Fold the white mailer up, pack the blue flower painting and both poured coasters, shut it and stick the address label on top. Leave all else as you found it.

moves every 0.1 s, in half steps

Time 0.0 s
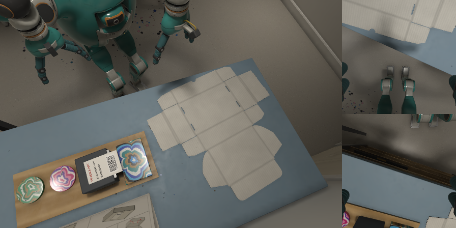C569 R420627339500600500574500567126t500425646i512574647m488574647e346574345 L506622356500600500426500433126t500575645i512426647m488426647e530575426

hold
R500494500e500490506 L500494500
R498480500e497464520 L498478502e502498496
R498462502498500498500e497434536 L498458502498500498500e502490496
R498448504e499416544 L498444502e496476498
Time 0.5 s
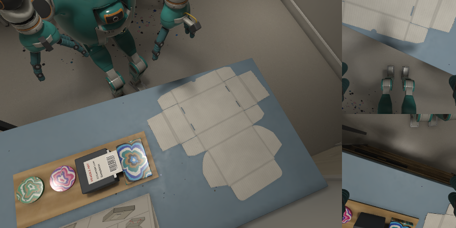C569 R420622339500600499574500567126t500425646i512574647m488574647e346566349 L506617356500600500426500433126t500575645i512426647m488426647e531574425

R498440502498500498500e503410548 L498438504498500498500e488464500
R498444500e505414546 L498444502e486462504
R498454500498500500500e507420540 L498452500e484460506
R500460500e509424538 L500460500e482462506
R500460500e513424538 L500462500e480464507
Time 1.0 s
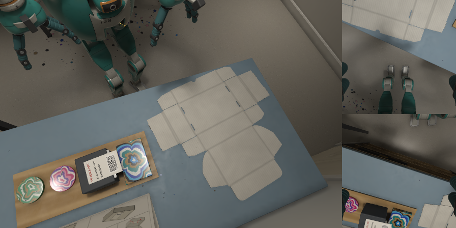C569 R419606340501600498574501567126t500425646i512574647m488574647e347544361 L505601357501600499426500433126t500575645i512426647m488426647e526563426

R500464500e517424540 L500466500e478468507
R502470498e523424541 L500472498e472472505
R502486496502500502500e527436527 L504490496502500502500e468480505
R504500494504500502500 L506508494504500502500e478498499
R504508496 L504514494502500502500
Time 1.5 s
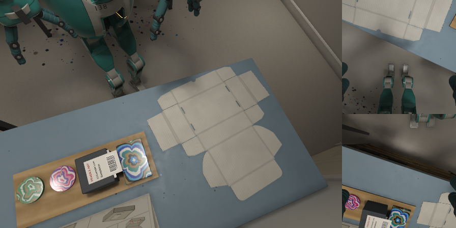C569 R420602339500600500574500567126t500425646i512574647m488574647e353526369 L506597356500600500426500433126t500575645i512426647m488426647e519556427

hold
L500490500
hold
hold
B502502499
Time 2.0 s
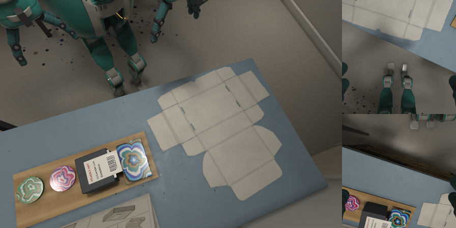C569 R420602339500600500574500567126t500425646i512574647m488574647e354527368 L506598356499600500426500433126t500575645i512426647m488426647e520558427

B505506497
B509511494
B513516491
B517521488
B520525486
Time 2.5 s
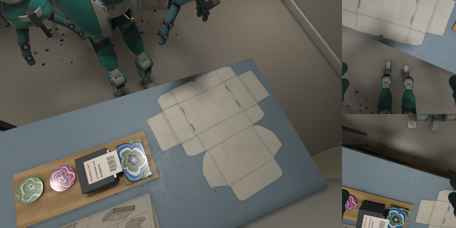C569 R425602340500600500576500565126t500425646i512574647m488574647e360527370 L512598354500600500424500435126t500575645i512426647m488426647e528558424

B523528485
B525530483
B528533481
B529534480
B530536480
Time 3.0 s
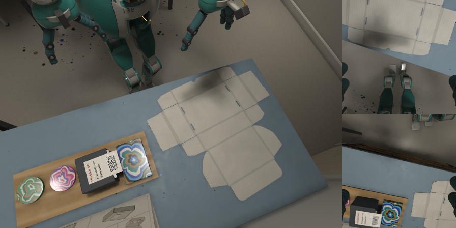C569 R442602340500600500581500559126t500425646i512574647m488574647e377527375 L529598348500600500419500441126t500575645i512426647m488426647e548558418

B531537479
B531537479
B531536479
B530535480
B528533481
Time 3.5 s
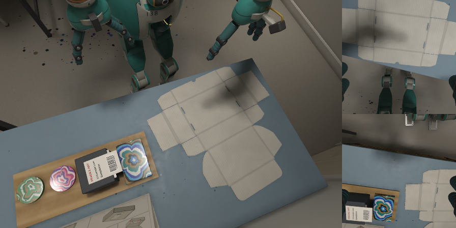C569 R458602339500600500585500553126t500425646i512574647m488574647e397527379 L545598340500600500415500447126t500575645i512426647m488426647e571558408

B525531483
B522528485
B520524487
B517520488
B513516491
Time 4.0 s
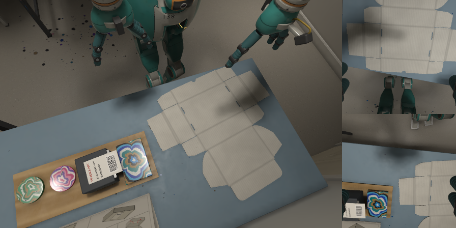C569 R471602337500600500587500549126t500425646i512574647m488574647e412527380 L558598334499600500413500452126t500575645i512426647m488426647e587558400

B509511493
B506507496
hold
hold
hold
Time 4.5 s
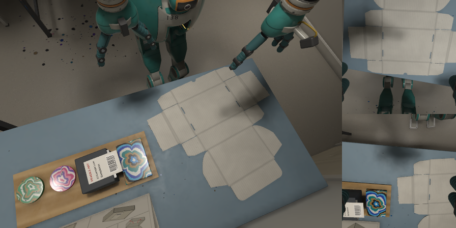C569 R473602336500600500588500547126t500425646i512574647m488574647e415527381 L560598332499600500412500453126t500575645i512426647m488426647e591558398

R498500500
hold
hold
hold
hold
hold
L500500500
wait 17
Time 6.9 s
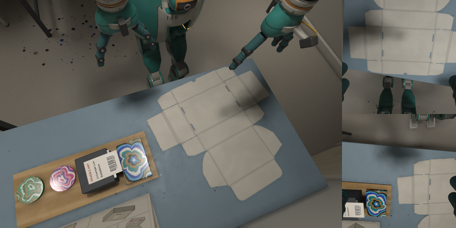C569 R473602336500600500588500547126t500425646i512574647m488574647e415527381 L560598332500600500412500453126t500575645i512426647m488426647e591558398

R504504500502502496500
R510508502504504488500
R516514504509508480500
R524518509515514470500e470522487
R534520509519520460500e460532483
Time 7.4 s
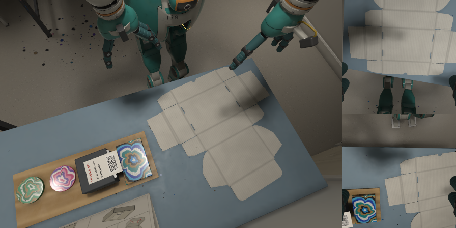C569 R477605338514599506590484541126t500425646i512574647m488574647e411530378 L560598332500600500412500453126t500575645i512426647m488426647e591558398

R544518507521524453500e451542479
R550516505527530447500e445554475
R552508501531536443500e441564474
R554502493538542439500e439576472
R552494485542548439500e439584474
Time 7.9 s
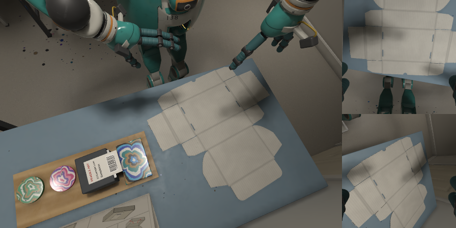C569 R492607339564575518576435503126t500425646i512574647m488574647e397546372 L560598332500600500412500453126t500575645i512426647m488426647e591558398

R545494475548552441500e443592477
R535496467551554443500e449600479
R527506459557556447500e454606481
R519512454561556454500e462608485
R513528454563552462500e470608487
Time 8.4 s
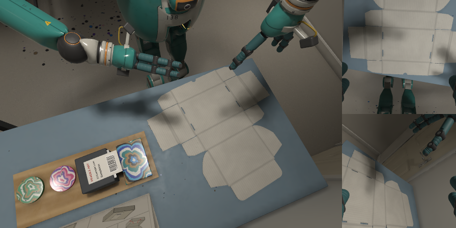C569 R502606328597524499517428433126t500425646i512574647m488574647e384572366 L560598332500600500412500453126t500575645i512426647m488426647e591558398

R509538460563548468500e480604491
R507552468563542474500
R505558478561536480500
R506560488556530485500
R508560496550524491500
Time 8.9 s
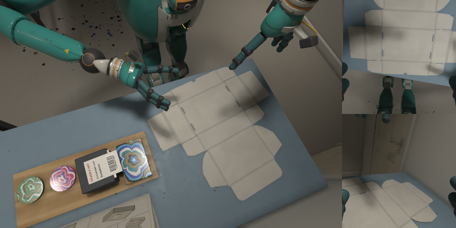C569 R504620321596512474477476405126t500425646i512574647m488574647e380599365 L560598332500600500412500453126t500575645i512426647m488426647e591558398

R510552504542518493500
R508542508534514495500
R506532508526508497500
R504518506514504498500
R502506502506502500500
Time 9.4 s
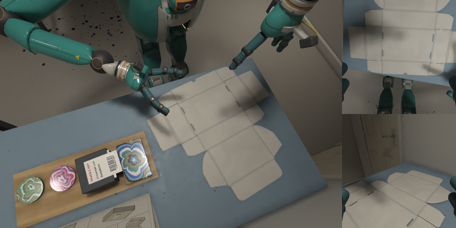C569 R506629322594516469469501405126t500425646i512574647m488574647e381609366 L560598332500600500412500453126t500575645i512426647m488426647e591558398

hold
hold
hold
R500502496
R500504490502502502500
R502508482508506504500
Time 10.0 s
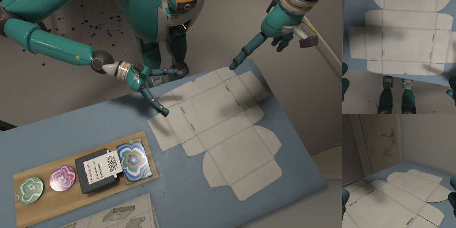C569 R506629321593517469468502405126t500425646i512574647m488574647e382609365 L560598332500600500412500453126t500575645i512426647m488426647e591558398

R505514472512510504500e510512488
R505520464516514506500
R505526458520516509500
R507530454524518511500
R507536454528520515500
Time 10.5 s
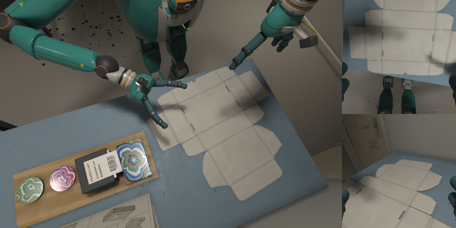C569 R508636311587529461456514412126t500425646i512574647m488574647e387611360 L560598332500600500412500453126t500575645i512426647m488426647e591558398

R509540456532520517500
R509542460534518519500
R509544468535518523500
R509542478535516525500
R508538486537514527500
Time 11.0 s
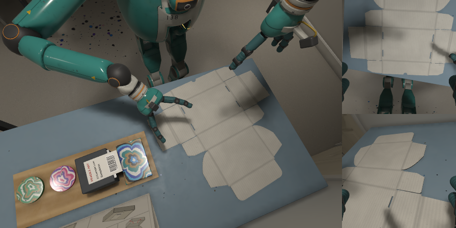C569 R510648301573557461438530428126t500425646i512574647m488574647e397610349 L560598332500600500412500453126t500575645i512426647m488426647e591558398

R506532494537512529500e549482457
R504524504537510531500e551470457
R500516510535510533500e551466459
R498506518533508533500e551464463
R495500522529504533500e549464467
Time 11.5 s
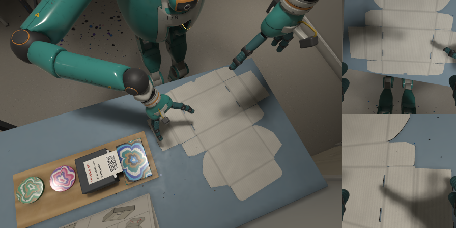C569 R510655303549585479422531445126t500425646i512574647m488574647e410603338 L560598332500600500412500453126t500575645i512426647m488426647e591558398

R491488522527502533500e547462473
R489484524525502531500e545462477
R487476524523502529500e539462481
R487478522519502525500e534466485
R489474520515500520500e528468489
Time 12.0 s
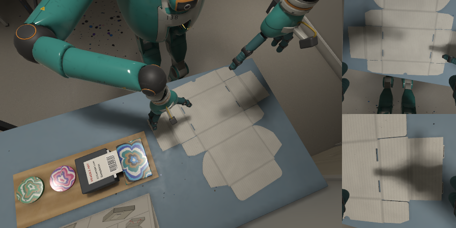C569 R507651310523597499414520452126t500425646i512574647m488574647e421593333 L560598332500600500412500453126t500575645i512426647m488426647e591558398

R490474516512500516500e524472493
R492482512510500514500e518480494
R494486508506500510500e514486494
R496494504504500506500e508494496
hold
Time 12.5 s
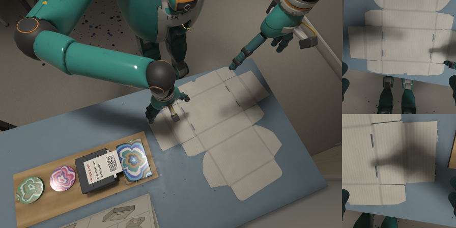C569 R505646313512599506413514454126t500425646i512574647m488574647e425588331 L560598332500600500412500453126t500575645i512426647m488426647e591558398

hold
hold
hold
R496512494t500506500i500494500m500494500 L512540506t500494500i500506500m500506500
R492524488t500512500i500488500m500488500 L524578515t500488500i500512500m500512500
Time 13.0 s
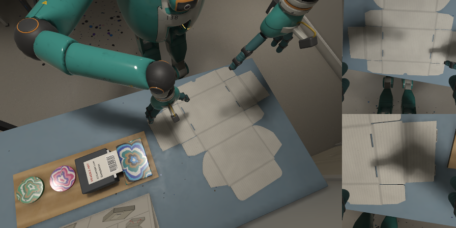C569 R504647312512599506413514454126t500426646i512572647m488572647e425589331 L561600333500600500412500453126t500574646i512427647m488427647e593559398

R492532486i500489500m500489500 L532596519t500488500i500512500m500512500
R492530486t500510499i500489499m500489499 L532592519t500490500i500511500m500511500
R490530486t500507500i500489500m500489500 L530592519t500493500i500511500m500511500
R488530486t500506500i500489500m500489500 L528592519t500495500i500510500m500510500
R490530486t500505500i500488500m500488500 L530592519t500495500i500504500m500504500
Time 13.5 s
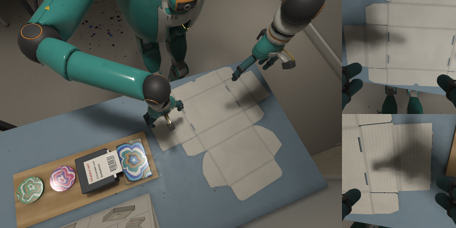C569 R502655308512599507413514454095t500442646i512554647m488554647e424592331 L569625338500600500412500453096t500558646i512446647m488446647e606572403

R490532486t500506500i500489498m500489498 L530592519t500494500i500503500m500503500
R490530488t500507500i500489494m500489494 L530592519t500497501i500505500m500505500
R490528486t500508500i500488488m500488488 L528590517t500501500i500502500m500502500
R490530486t500509499i500487486m500487486 L530592519t500498500
R490530486t500509495 L528590519500500498500t500490500i500507500m500507500
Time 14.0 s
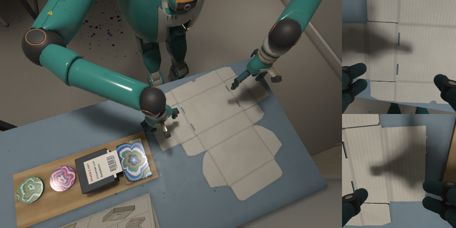C569 R499663305512599507413514454066t500452646i512535636m488535636e424596332 L577650343499600500412499453088t500555646i512450647m488450647e613585408

R490528486t500509491i500497494m500497494 L528590519t500497499i500499500m500499500
R492528488t500510488i500499498m500499498 L528584517
R494518492t500511490i500499499m500499499 L518554510
Rt500510499i500495499m500495499 L506518502
Rt500496504i500499500m500499500
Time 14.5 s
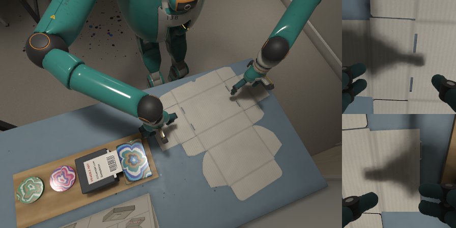C569 R498669302512599506412514454047t500467633i512530630m488530630e424599332 L582667346500600500412500453085t500552645i512450647m488450647e616593411

Rt500498500
Rt500501494 L498506500
Rt500504496i500499500m500499500 L500538500e496514496
Rt500509496i500494498m500494498 L500568500e492530494
Rt500500499i500499500m500499500 L502560500
